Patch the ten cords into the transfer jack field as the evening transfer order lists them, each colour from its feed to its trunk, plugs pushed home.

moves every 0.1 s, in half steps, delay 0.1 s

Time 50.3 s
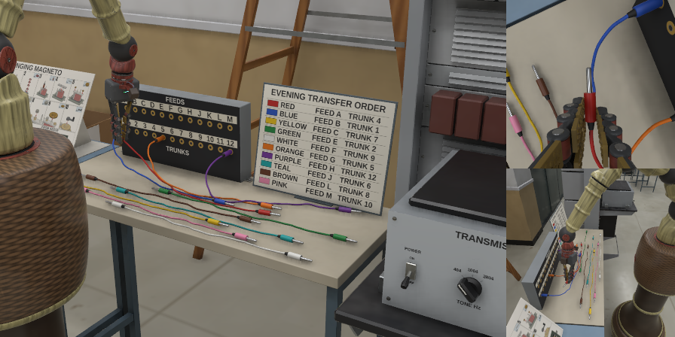C522 R399667752490599511584502555013e386517680

R513496510499558498500
R513496510501558497500
R513496510501558497500
R513494510501558497500
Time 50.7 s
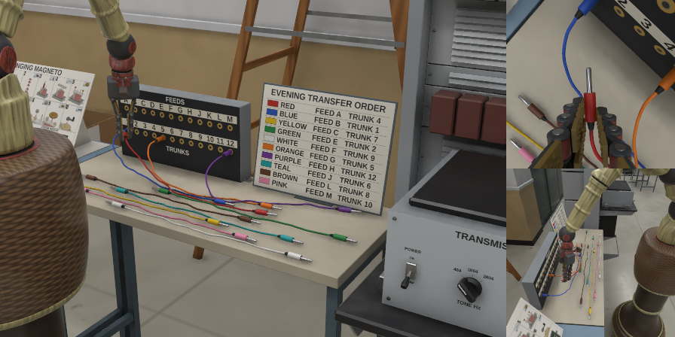C522 R402666754496599514599502517013e385516681

R514496511501558497500
R514496511499558498500
R516498511499558498500
R516502512499552498500
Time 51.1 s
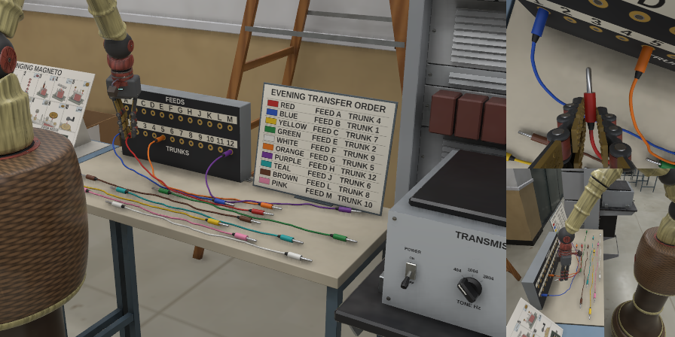C522 R404666757503599514597501476013e384517682

R518510516501544497500
R520520520502530499500
R517528519500516500500
R513524514
